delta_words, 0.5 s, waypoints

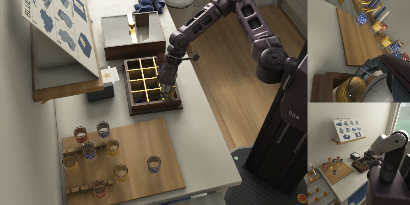R 62 1027 861, 0 100 0, -47 0 -88, 61, tips 13 2 105, 20 76 105, 5 75 105, -8 34 49, -18 34 44. Base. Camera 1102, 0 79 61, 100 0 0

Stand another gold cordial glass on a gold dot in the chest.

R left 1 up 18 near 1 open 2t500499500i500500500m500502500r500499505l501499505 B500500500
